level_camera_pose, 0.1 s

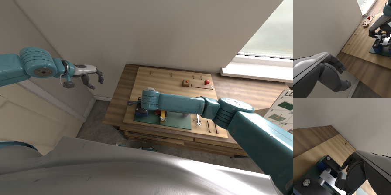R 15 510 297, 0 100 0, 16 0 99, 5, tips 18 33 107, 18 62 108, 7 43 74. L -257 388 329, 0 100 0, -49 0 -87, 33, tips 15 -23 124, 23 -70 126, 7 -71 126. Base. Camera 587, 0 85 53, 100 0 0
R504627324500600500516500599005t500500500i500500500m500500500 L436597332500600500451500413033t500500500i500500500m500500500 B500500500

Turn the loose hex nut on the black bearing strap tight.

R505627327500600500516500599004i500499500
